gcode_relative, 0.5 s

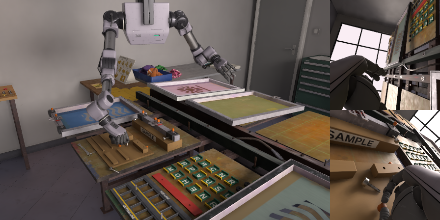R 597 -259 20, 0 0 -100, 48 88 0, 0, tips 15 34 108, 22 56 110, 5 43 70, -11 40 62, -27 38 56. L 427 413 282, 42 53 -74, -90 36 -26, 96, tips 15 12 123, 26 -105 124, 5 -106 125, -16 -106 122, -40 -102 103. Base. Camera 1779 -321 668, -90 23 -36, 25 97 0

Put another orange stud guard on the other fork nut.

T1 G91 G1 X-0.3 Y0.4 Z22.5 A0.0 B0.0 C0.0 S0.1
T1 M100 (middle) 0.0 0.1 -3.1
T1 M100 (ring) -0.1 1.0 -3.6
T1 M100 (little) -0.1 0.5 -2.7
